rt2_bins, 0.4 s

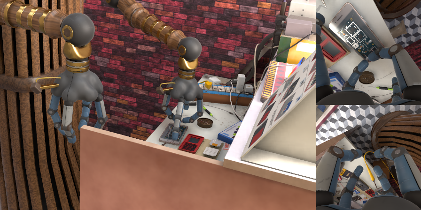R 215 -284 175, 0 0 -100, -18 98 0, 50, tips 0 -35 179, 35 0 179, 0 35 179, -35 0 179. L 361 192 34, -1 0 -100, -98 -18 0, 8, tips 0 13 164, 128 0 169, -1 -14 163, -126 0 171. Base. Camera 768 -1167 739, -32 85 -41, 92 38 8

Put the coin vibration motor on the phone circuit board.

0 128 128 128 128 128 128 190 128 128 128 128 128 128 128 128 128 128 128 128 129 128 121 128 128 128 255 128 128 128 128 128 128 128 128 128 127 128 127 128 128 128
